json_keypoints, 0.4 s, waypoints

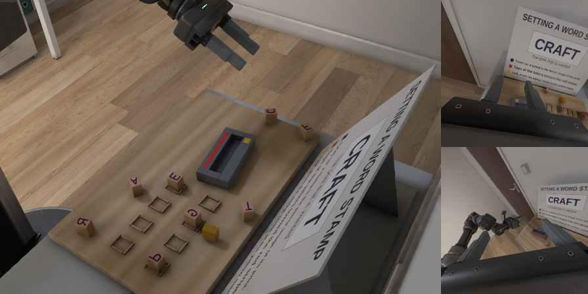R 401 -77 478, 57 75 -33, 67 -66 -34, 110. L 592 212 210, 86 -10 -51, -11 -99 0, 44. Camera 836 -459 680, -29 65 -70, 92 38 -3
{"right": {"points": [332.6, -167.1, 517.6, 357.1, -34.0, 499.7, 444.5, -119.6, 455.6]}, "left": {"points": [489.3, 223.4, 270.9, 588.5, 179.8, 210.2, 595.7, 243.7, 210.0]}}

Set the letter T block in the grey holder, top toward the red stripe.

{"right": {"points": [333.0, -167.9, 517.6, 357.4, -34.8, 499.8, 444.8, -120.3, 455.6]}, "left": {"points": [570.9, 70.9, 231.0, 656.6, 61.5, 141.5, 639.2, 123.4, 141.4]}}
